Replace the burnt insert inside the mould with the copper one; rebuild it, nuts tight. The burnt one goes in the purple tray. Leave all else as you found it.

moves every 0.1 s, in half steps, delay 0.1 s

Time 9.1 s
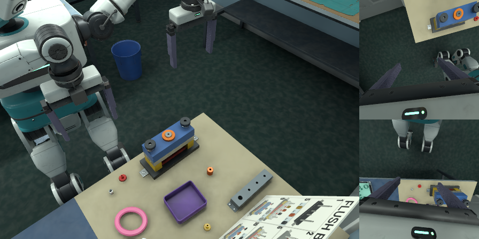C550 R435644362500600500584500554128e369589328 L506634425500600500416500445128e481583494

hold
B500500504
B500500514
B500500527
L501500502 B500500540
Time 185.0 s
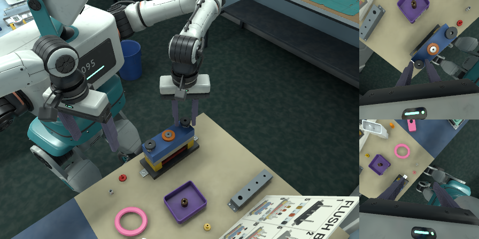C550 R443640346500600500405500531100e388568295 L500659377500600500401500486040e519593449

L499500502499382502500e491478503
L500500500500382500500
L500498500500382500500
L500500500500382500500e491476503
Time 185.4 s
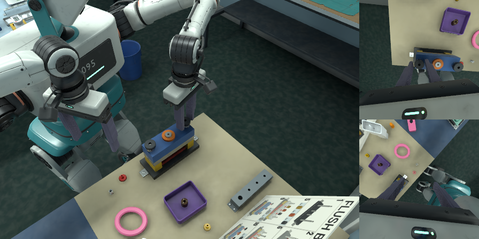C550 R443640346500600500405500531100e388568295 L500659377500600501449500414040e517588450

L500500500500382500500
L498500499500382500500e487472502
L500500500498390499481
L500500500500428500500
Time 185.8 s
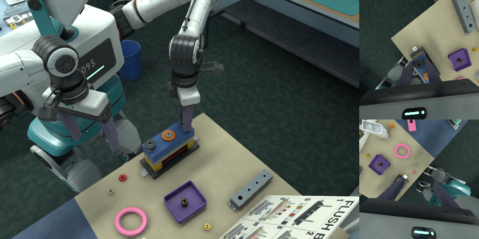C550 R443640346500600500405500531100e388568295 L500659377500600500535501406040e515583450

L500500500500470500500
L500500500500492500500
hold
hold
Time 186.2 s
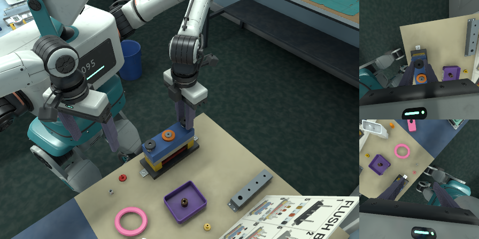C550 R443640346500600500405500531100e388568295 L500659377500600500564500423030e514581450

hold
hold
L500500500500550500500
L500500500500600500500e511520503
L500500500500618500500
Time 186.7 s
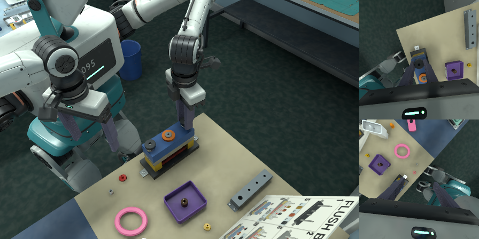C550 R443640346500600500405500531100e388568295 L500659377500600500543500410030e515582450

L500500500500618500500
L500500500500618500500e510522501
L500500500500620500500
L500500500500620500500
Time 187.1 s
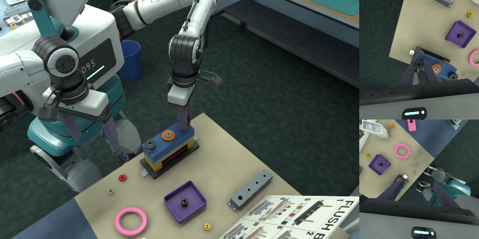C550 R443640346500600500405500531100e388568295 L500659377500600500456500410030e517587450

L500500500500618500500e507520498
L500500500500618500500
L500500500500618500500
L501500498500620500500e506516495
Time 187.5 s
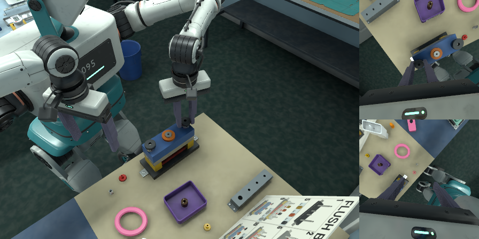C550 R443640346500600500405500531100e388568295 L500659377500600500402500478030e519592450

L499500498500620500500
L499500498500618500500
L498500499500618500500e505518497
L498500499500620500500
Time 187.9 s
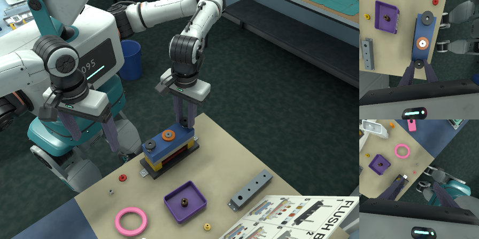C550 R443640346500600500405500531100e388568295 L500659377500600500429500571030e521598449

L498500499500620500500e503514497
L498500499500620500500
L498500499500620500500
L498500499500618500500e503514497
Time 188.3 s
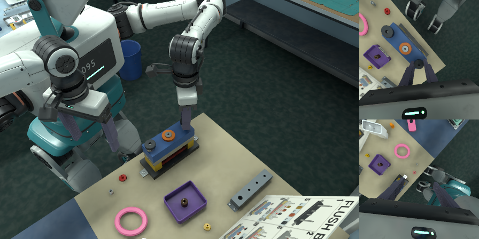C550 R443640346500600500405500531100e388568295 L501659377500600500501500600030e521600449

L498500499500618500500
L498500499500620500500
L498500501500620500500e502514499
L498500501500618500500
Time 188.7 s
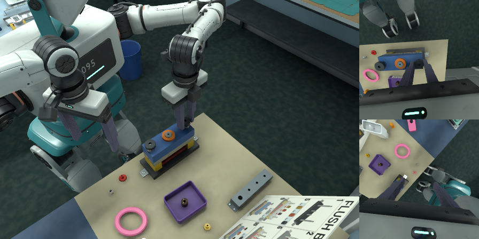C550 R443640346500600500405500531100e388568295 L500659377500600500579500562030e522604448

L498500501500610500510
L498500501500570500500
hold
L500500500500504500500
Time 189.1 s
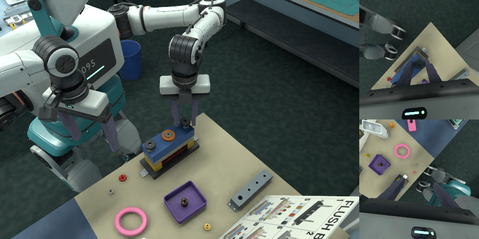C550 R443640346500600500405500531100e388568295 L500659377500600500600500502040e523607447

hold
hold
hold
L500500500500450500500e498484506
L500500500500402500500
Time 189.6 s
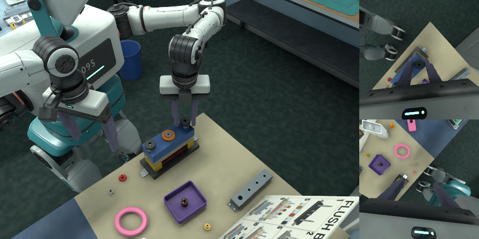C550 R443640346500600500405500531100e388568295 L500660377500600500600500506040e523607447

L502498501500386500500
L500500500500386500500
L500500500500386500500e497484503
L500500500500386500500
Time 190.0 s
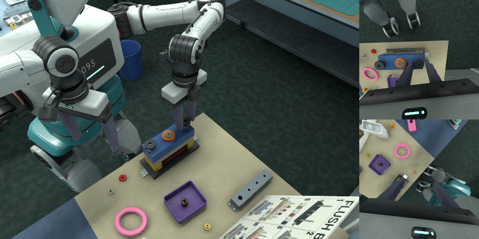C550 R443640346500600500405500531100e388568295 L500659377500600500561500579040e522604448

L500500500500386500500
L500500500500386500500e497482503
L500500500500386500500
L500500500500384500500
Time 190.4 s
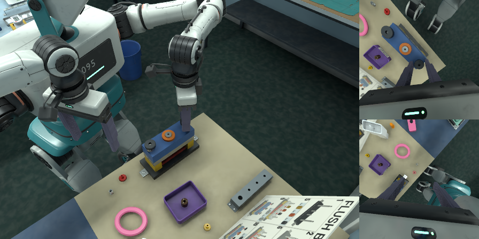C550 R443640346500600500405500531100e388568295 L500659377501600500479500598040e521600448

L500500500500384500500e495482503
L500498500500386500500
L500500500500386500500
L500500500500386500500e495480503
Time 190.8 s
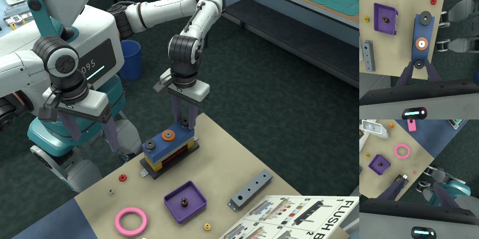C550 R443640346500600500405500531100e388568295 L500659377500600500412500547040e520597449

L500500500499386502500
L500500500499386502500e493478504
L500500500500384500500
L500498500500386500500
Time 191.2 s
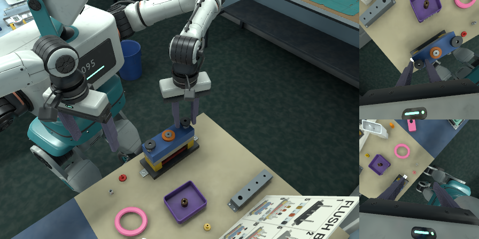C550 R443640346500600500405500531100e388568295 L500660377500600500407500463040e519593450

L500500500500386500500e493480502
L500500500500386500500
L498500499500386500500e491476502
L499500502500384500500
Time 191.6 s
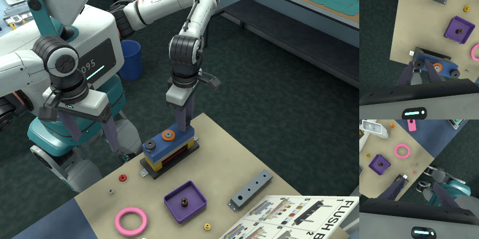C550 R443640346500600500405500531100e388568295 L500659377500600500468500405040e518588450

L500500500500384500500e489476503
L500500500499394502481
L500500500500432500500
L500500500500470500500
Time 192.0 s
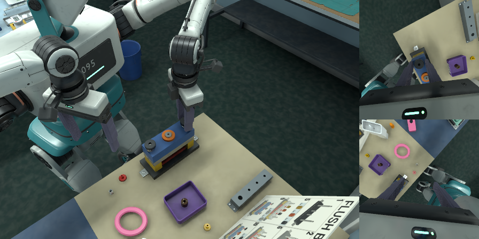C550 R443640346500600500405500531100e388568295 L500659377500600500548501413040e515583450

hold
hold
hold
hold
L500500500500548500500e504506501
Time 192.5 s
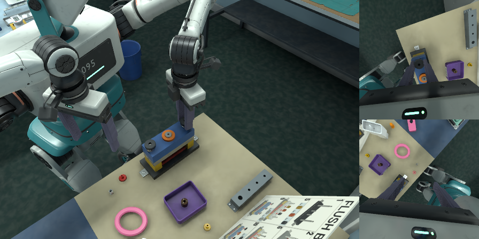C550 R443640346500600500405500531100e388568295 L500659377500600500552500414030e515583450

L500500500500598500500
L500500500500614500500
L500500500500614500500e510522501
L500500500500616500500
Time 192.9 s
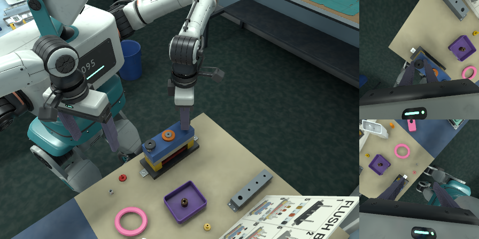C550 R443640346500600500405500531100e388568295 L500659377500600500476500403030e517587450

L500500500500616500500
L500500500500614500500e506518500
L500500500500614500500
L500500500500616500500
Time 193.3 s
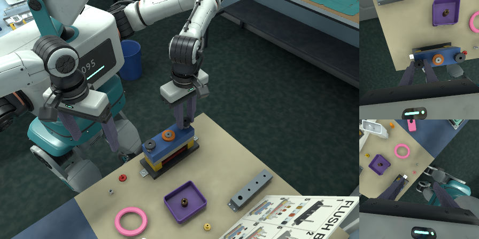C550 R443640346500600500405500532100e388568295 L500660377500600500415500447030e519591450

L500500500500616500500e507518498
L500500500500616500500
L498500499500616500500
L498500499500616500500e504516495
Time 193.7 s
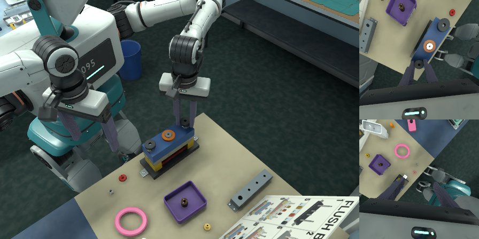C550 R443640346500600500405500531100e388568295 L500660377500600500405500531030e520595449

L498500499500616500500
L498500499500614500500
L498500499500614500500e502512499
L498500499500616500500
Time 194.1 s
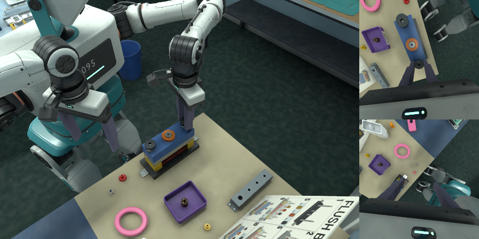C550 R443640346500600500405500531100e388568295 L500660377500600500462500592030e521600449

L498500499500616500500
L498500499500616500500e503514497
L498500499500616500500
L498500499500618500500
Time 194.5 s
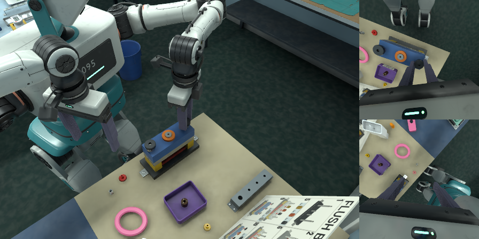C550 R443640346500600500405500531100e388568295 L500660377500600500546500589030e522602448

L498500499500618500500e502512499
L498500499500616500500
L500500500500608500500
L500500500500570500500
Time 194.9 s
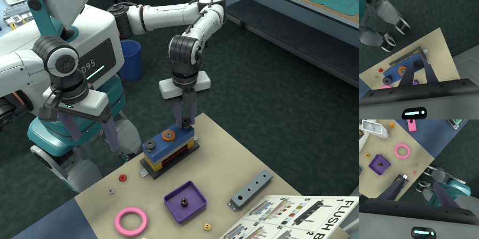C550 R443640346500600500405500531100e388568295 L500660377500600500597500523030e522605448

hold
L500500500500506500500
hold
L500500500500502500516
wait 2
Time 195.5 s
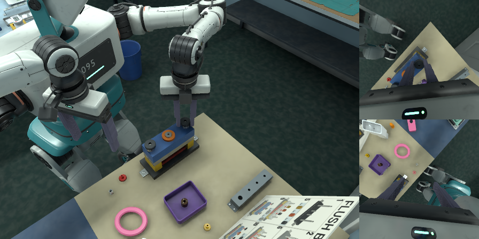C550 R443640346500600500405500531100e388568295 L500660377500600500600500503030e523607447

hold
hold
hold
hold
hold
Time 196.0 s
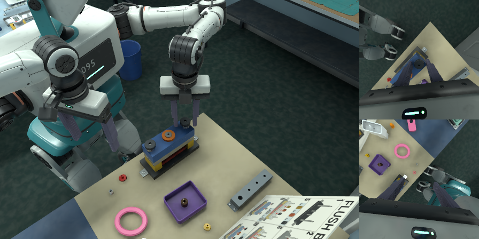C550 R443640346500600500405500531100e388568295 L500660377500600500600500503046e523607447

L500484500
L499466502
L502444507500498500500e494468505
L509432517500494500540e494464513
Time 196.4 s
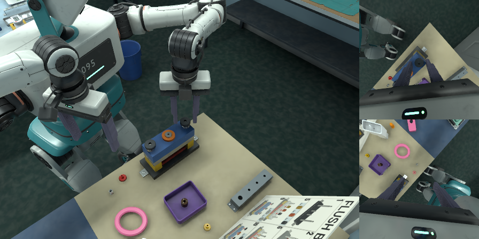C550 R443640346500600500405500531100e388568295 L500655377500600500600500503046e522605447

L522436538500484500540e496470534
L532452560502474501540e494468561
L540470575502468501540e492472583
L542482582500466500540e490488587
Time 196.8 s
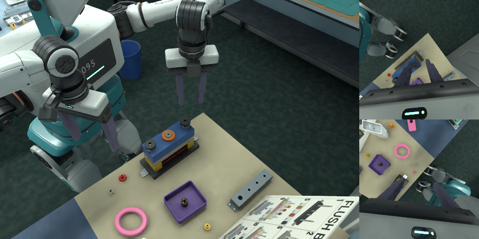C550 R443640346500600500405500531100e388568295 L506642387500600500598500517057e521598455

L543490580500466500532
L539494570500470500500
L528494552502478501500
L517496534502486501500
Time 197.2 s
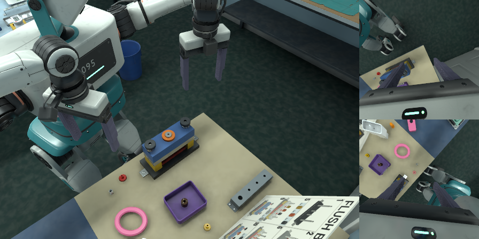C550 R443640346500600500405500531100e388568295 L514640403500600499592500540100e519598473

L508498515502492501500
L503500505
hold
hold
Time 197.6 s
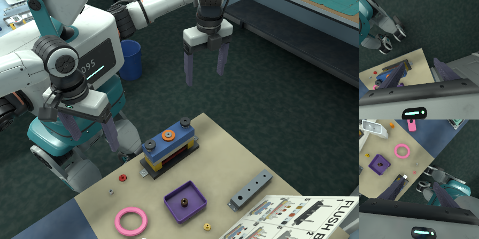C550 R443640346500600500405500531100e388568295 L516640406499600500589501545100e518599477

hold
hold
hold
hold
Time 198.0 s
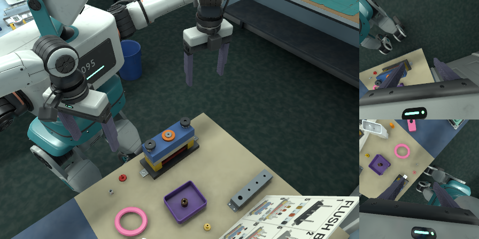C550 R443640346500600500405500531100e388568295 L516640406500600500589500545100e518599477

hold
hold
hold
hold
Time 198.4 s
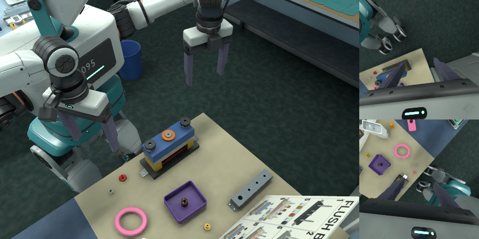C550 R443640346500600500405500531100e388568295 L516640406500600500589500545100e518599477

done
